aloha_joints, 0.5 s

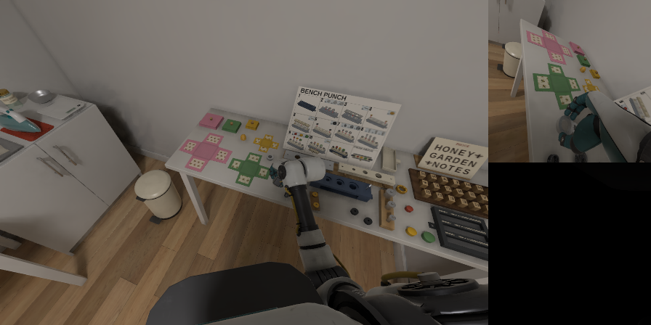R joints 8 6 102 16 -73 -16, 488 -226 861, 3 1 -100, 95 30 3, 32, tips 16 23 124, 24 70 125, 6 69 125, -10 40 59, -21 40 54. Torso joints 419. Base. Camera 70 -15 1517, 63 -11 -77, -17 -99 0
[0.145, 0.099, 1.779, 0.284, -1.269, -0.279, 0.33, 0.016, 0.023, 0.124, 0.024, 0.070, 0.125, 0.006, 0.069, 0.125, -0.010, 0.040, 0.059, -0.021, 0.040, 0.054, 0.419, 0.000, 0.000, 0.000]

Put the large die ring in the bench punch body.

[0.026, 0.454, 1.883, 0.362, -1.208, 0.174, 0.18, 0.016, 0.038, 0.121, 0.023, 0.062, 0.123, 0.006, 0.062, 0.123, -0.010, 0.042, 0.056, -0.022, 0.041, 0.051, 0.419, 0.000, 0.000, 0.000]
